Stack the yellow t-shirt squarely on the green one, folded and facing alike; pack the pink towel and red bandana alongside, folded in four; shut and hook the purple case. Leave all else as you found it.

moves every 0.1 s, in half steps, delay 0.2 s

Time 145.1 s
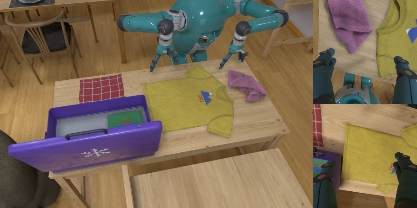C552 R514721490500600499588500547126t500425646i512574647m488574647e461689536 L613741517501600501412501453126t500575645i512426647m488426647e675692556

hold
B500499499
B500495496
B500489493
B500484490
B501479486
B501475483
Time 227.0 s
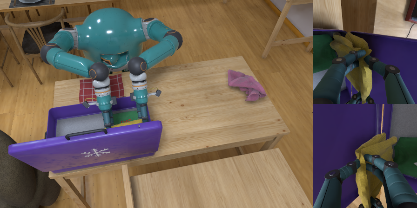C552 R457707381513582445482557580002t500486645i512505646m488505646e389674454 L492709389512582445518443420000t500505644i512494648m488486643e522677484

R493520523506502500500 L493520525506500502500
R493522525506500500500 L494522526506500502500
R494522526508500501500 L493522523508500501500
R495522524507500503500 L493522523508500501500
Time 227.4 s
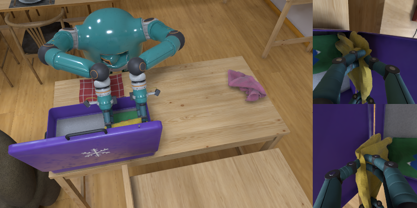C552 R456712385512585448482553583002t500486645i512505646m488505646e387675454 L491713394512585448519447417000t500505644i512494648m488486643e524678484

R493522523509500504500 L493522523507500503500
R493522523510500502500 L495522524509500504500
R493522523508500501500 L493522525510500502500
R493522525508500501500 L493522525508500501500
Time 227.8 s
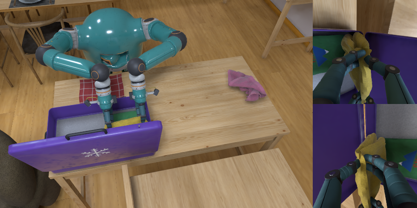C552 R454717391510588454480547586002t500486645i512505646m488505646e384676453 L490718399510588453520452415000t500505644i512494648m488486643e527679485

R493520525508500501500 L493522523508500501500
R493520523508500501500 L495520524508500501500
R493522523507500503500 L493520525507500503500
R493522525507502503500 L493522525507500503500
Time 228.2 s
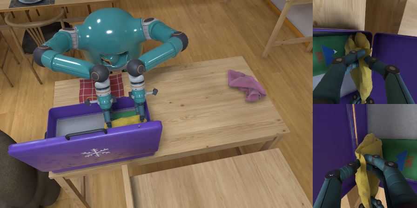C552 R453721396510591459480543588002t500486645i512505646m488505646e381677453 L488723404510591459520458412000t500505644i512494648m488486643e529680485

R494522526508502501500 L493522523508500501500
R495522524508500501500 L493522523508500501500
R493522523508500501500e491498501 L493522523508500501500
R493520525508500501500 L495522524507500503500
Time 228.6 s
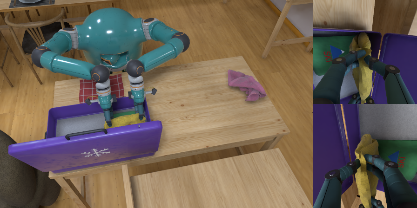C552 R452726402508593464480537591002t500486645i512505646m488506646e379678452 L486727409508593464521463410000t500505644i512494648m488485643e530681486

R494520526510500502500 L494522526508502501500
R495522524509500504500 L494522526510502502500
R495522524509500504500 L495522524510500502500e504502501
R493522525510500502500 L495520524509500504500e504500501
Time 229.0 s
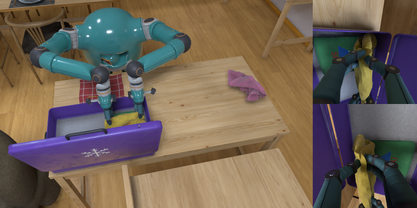C552 R450731407507595470479531593002t500486644i512505646m488506646e377678452 L485732415507595469521468407000t500505644i512494648m488485643e532683486

R493520525510500502500 L493520525509500504500
R494520526510500502500 L494522526510500502500
R495522524510500502500 L495522524510500502500
R495522524510500502500 L495520524510500502500
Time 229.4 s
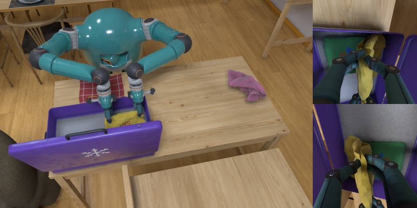C552 R449735413505597476479524595002t500486644i512505647m488506646e376679452 L484737420505597476522475405000t500505644i512494648m488485643e533683487

R494520526510500502500 L495520524510500502500
R494520526510500502500 L494522526510500502500
R495522524512500502500 L494522526512500502500
R495522524512500502500 L495522524509500504500
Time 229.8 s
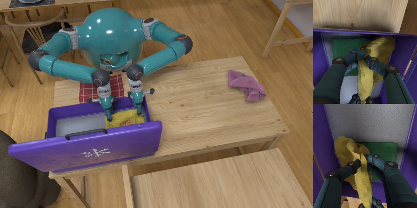C552 R448740418504599483478517596002t500486644i512506647m488506646e375681451 L483741426504598483522483404000t500505644i512494648m488485643e534685487

R497522525509500504500 L493522523509500504500
R495522524507500503500 L495522524510500502500
R494524526508500501500 L495522524510500502500
R493522523510502502500 L494524526510500502500
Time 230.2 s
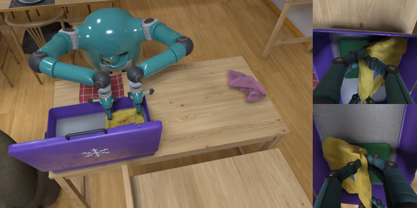C552 R447745423502600490478510597002t500486644i512506647m488506646e374683450 L481746431502600490522490403000t500505644i512494648m488485643e536687487

R495522524510500502500 L494522526510500502500
R497522525510500502500 L495522524508500501500
R495522524510500502500 L496522522507500503500
R495522524509500504500 L495524524509502504500
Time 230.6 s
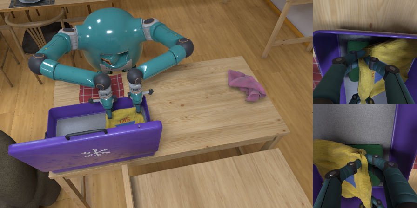C552 R445750429501600497478503597002t500486644i512506647m488506646e373685450 L480751437501600497523497403000t500505644i512494648m488485643e536690486

R495522524507500503500 L495522524510500502500
R495522524508500501500 L495522524510500502500
R495518519508500501500 L495518518507500503500
R497514514506500500500 L497514514506500502500
